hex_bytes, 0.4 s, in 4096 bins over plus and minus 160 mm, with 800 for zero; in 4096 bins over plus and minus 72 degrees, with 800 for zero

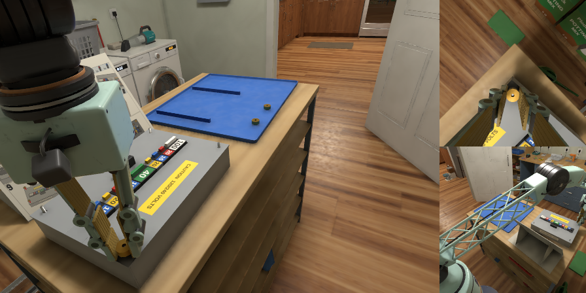R -181 331 253, 0 100 1, -99 0 -12, 24. Base. Camera 1312, -5 55 83, 100 9 0

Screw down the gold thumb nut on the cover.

800800800804802AE4FFF800800800
